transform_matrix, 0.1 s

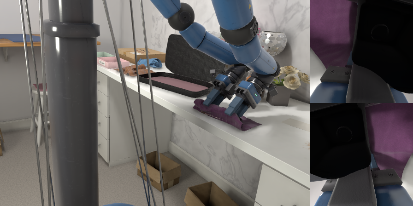R 418 -76 783, -71 -1 -71, 71 1 -71, 32. L 415 39 782, -71 -1 -71, -71 -1 71, 25. Base. Camera -302 -709 1126, 50 80 -32, 86 -51 6
right matrix: -0.013 0.707 -0.707 0.418 1.000 0.011 -0.006 -0.076 0.003 -0.707 -0.707 0.783; gripper: 0.032
left matrix: 0.016 -0.707 -0.708 0.415 -1.000 -0.011 -0.012 0.039 0.001 0.708 -0.707 0.782; gripper: 0.025
base: 0.000 0.000 0.000

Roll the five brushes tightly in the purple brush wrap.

right matrix: -0.015 0.705 -0.709 0.417 1.000 0.014 -0.007 -0.076 0.005 -0.709 -0.705 0.784; gripper: 0.043
left matrix: 0.018 -0.708 -0.706 0.415 -1.000 -0.013 -0.012 0.039 -0.001 0.706 -0.709 0.782; gripper: 0.023
